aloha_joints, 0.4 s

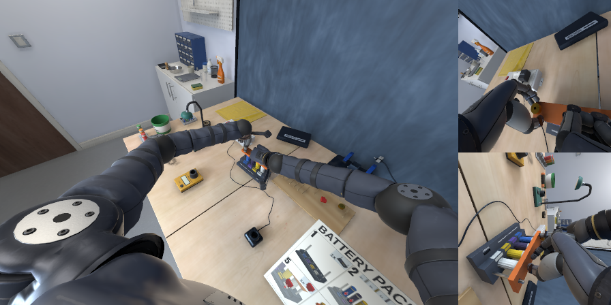R joints 80 -2 -115 63 30 -24 19, 647 145 115, 67 -7 -74, 12 99 1, 2, tips 15 35 124, 16 59 126, 6 44 74, -10 40 66, -21 39 59. L joints 62 34 -71 72 36 -64 61, 688 244 116, 0 0 -100, -96 -29 0, 30, tips 15 -24 124, 24 -69 125, 6 -69 125, -10 -41 65, -22 -39 60. Torso joints 713. Base. Head 29 46. Camera 119 37 686, 61 33 -71, 48 -88 0
[1.076, 0.593, -1.240, 1.264, 0.620, -1.121, 1.067, 0.31, 0.015, -0.024, 0.124, 0.024, -0.069, 0.125, 0.006, -0.069, 0.125, -0.010, -0.041, 0.065, -0.022, -0.039, 0.060, 1.389, -0.040, -2.009, 1.107, 0.530, -0.420, 0.324, 0.02, 0.015, 0.035, 0.124, 0.016, 0.059, 0.126, 0.006, 0.044, 0.074, -0.010, 0.040, 0.066, -0.021, 0.039, 0.059, 0.713, 0.000, 0.000, 0.000, 0.498, 0.798]

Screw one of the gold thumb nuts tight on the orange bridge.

[1.078, 0.586, -1.240, 1.250, 0.624, -1.123, 1.062, 0.23, 0.015, -0.028, 0.124, 0.024, -0.065, 0.125, 0.006, -0.065, 0.125, -0.010, -0.041, 0.066, -0.021, -0.039, 0.060, 1.382, -0.050, -2.023, 1.085, 0.549, -0.408, 0.316, 0.03, 0.018, 0.035, 0.124, 0.016, 0.061, 0.126, 0.006, 0.044, 0.075, -0.010, 0.040, 0.066, -0.021, 0.039, 0.060, 0.713, 0.000, 0.000, 0.000, 0.498, 0.798]
